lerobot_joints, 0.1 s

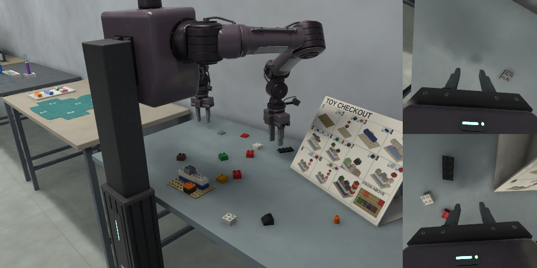R joints 87 28 -116 89 -62 -2 -13, 488 -135 91, 0 0 -100, -28 -96 0, 44. L joints 86 43 -126 67 -53 11 -45, 540 369 49, -1 -1 -100, 29 -96 1, 44. Torso joints 871. Base. Camera -556 -959 658, 58 72 -37, 76 -65 -7
{"right_j1.pos": 87.5, "right_j2.pos": 28.4, "right_j3.pos": -116.1, "right_j4.pos": 88.9, "right_j5.pos": -62.4, "right_j6.pos": -2.1, "right_j7.pos": -13.4, "right_grip.pos": 40, "left_j1.pos": 85.6, "left_j2.pos": 42.9, "left_j3.pos": -125.5, "left_j4.pos": 66.6, "left_j5.pos": -52.5, "left_j6.pos": 11.4, "left_j7.pos": -44.6, "left_grip.pos": 40, "t1.pos": 870.8, "forward.pos": 0.0, "left.pos": 0.0, "turn_left.pos": 0.0}

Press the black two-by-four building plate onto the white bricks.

{"right_j1.pos": 87.5, "right_j2.pos": 28.6, "right_j3.pos": -116.1, "right_j4.pos": 89.2, "right_j5.pos": -62.4, "right_j6.pos": -2.2, "right_j7.pos": -13.4, "right_grip.pos": 40, "left_j1.pos": 85.7, "left_j2.pos": 43.1, "left_j3.pos": -125.5, "left_j4.pos": 67.1, "left_j5.pos": -52.5, "left_j6.pos": 11.1, "left_j7.pos": -44.5, "left_grip.pos": 40, "t1.pos": 870.8, "forward.pos": -0.2, "left.pos": 0.3, "turn_left.pos": 0.0}
